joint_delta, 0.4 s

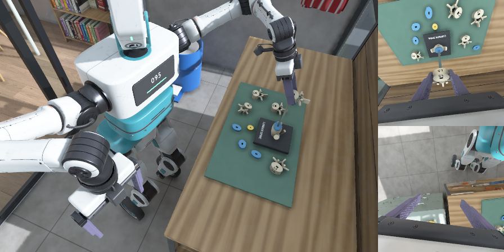R joints -9 117 33 109 -57 101 -148, 347 -371 280, 0 0 -100, 0 100 0, 128. L joints 125 52 -104 102 90 -88 63, 536 292 262, 42 12 -90, -26 97 1, 51. Torso joints 360. Base. Camera 600 -444 889, -35 50 -79, 80 60 2

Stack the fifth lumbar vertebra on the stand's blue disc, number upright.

L443527448563430583553497 B500500500
